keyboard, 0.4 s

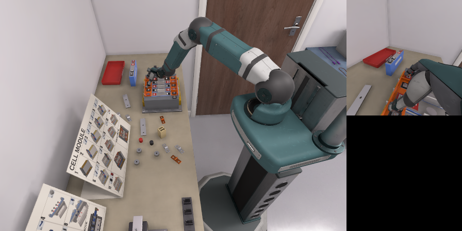R -169 825 1042, -57 82 -3, -5 0 100, 57, tips 15 -3 124, 15 96 125, 6 43 74. Base. Camera 936, -1 74 67, 100 1 0

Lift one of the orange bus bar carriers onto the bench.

> f10 x1
